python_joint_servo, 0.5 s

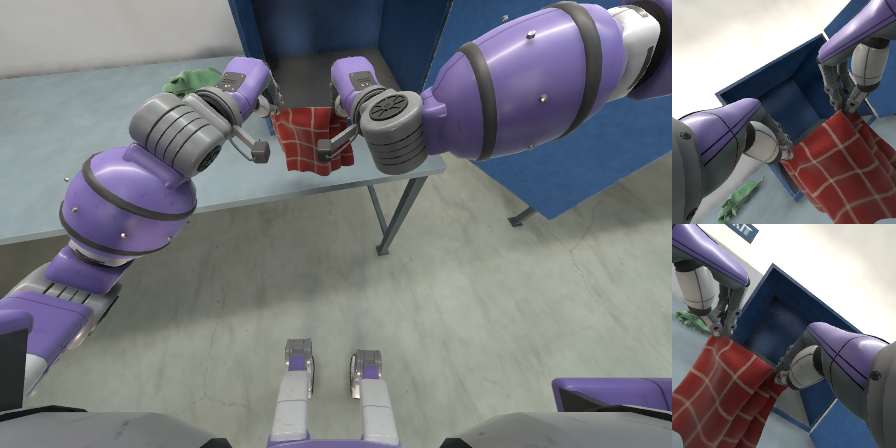R joints 125 31 -119 125 5 -73 112, 544 -6 1048, 59 15 -79, 77 19 61, 0, tips 15 38 125, 21 52 126, 4 50 126, -12 47 122. L joints 48 38 -29 131 8 -62 39, 543 116 1048, 60 -15 -79, -77 19 -61, 0, tips 16 -40 125, 21 -52 126, 4 -48 125, -12 -47 121. Torso joints 454. Base. Head 0 62. Camera 140 0 1321, 47 0 -88, 0 -100 0
right.servo_j([2.176, 0.540, -2.080, 2.179, 0.080, -1.280, 1.949])
right.gripper.move(0.000)
right.move_thumb(0.015, 0.038, 0.125)
right.move_index(0.021, 0.052, 0.126)
right.move_middle(0.004, 0.050, 0.126)
right.move_ring(-0.012, 0.047, 0.122)
left.servo_j([0.835, 0.659, -0.512, 2.278, 0.147, -1.076, 0.681])
left.gripper.move(0.000)
left.move_thumb(0.016, -0.040, 0.125)
left.move_index(0.021, -0.052, 0.126)
left.move_middle(0.004, -0.048, 0.125)
left.move_ring(-0.012, -0.047, 0.121)
torso.move(0.454)
base.move(0.000, 0.000, 0.000)
head.move(0.000, 1.083)

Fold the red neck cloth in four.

right.servo_j([2.176, 0.537, -2.079, 2.178, 0.081, -1.281, 1.948])
right.move_thumb(0.022, 0.084, 0.098)
right.move_index(0.019, 0.025, 0.111)
right.move_middle(0.005, 0.035, 0.118)
left.servo_j([0.833, 0.662, -0.509, 2.278, 0.148, -1.074, 0.682])
left.move_thumb(0.022, -0.085, 0.097)
left.move_index(0.018, -0.024, 0.111)
left.move_middle(0.005, -0.035, 0.118)
base.move(0.000, -0.036, 0.025)
head.move(0.000, 1.082)
